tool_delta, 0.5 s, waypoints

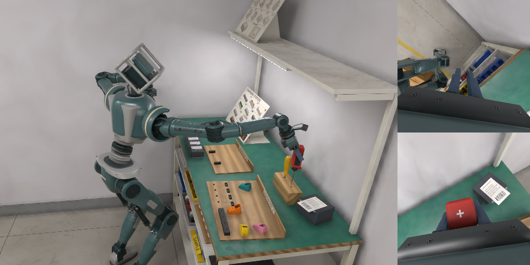R 519 748 1395, 57 82 -5, -10 1 -99, 42. L -304 816 2132, 0 100 0, 78 0 62, 16. Base. Camera 997, 2 42 91, 100 -5 0

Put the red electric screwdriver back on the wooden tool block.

R482500525500500500490 L500500500 B500500500
